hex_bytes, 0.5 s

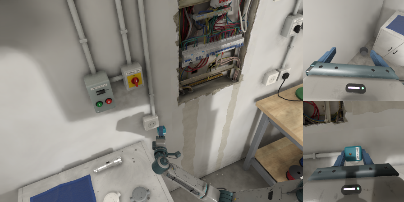R -26 942 759, 5 0 100, 0 100 0, 49. L -264 582 -402, -74 64 18, 43 25 87, 110. Camera 1103, -6 68 73, 100 9 0

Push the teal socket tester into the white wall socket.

69780687D8017E87FEA51800800800800800800000
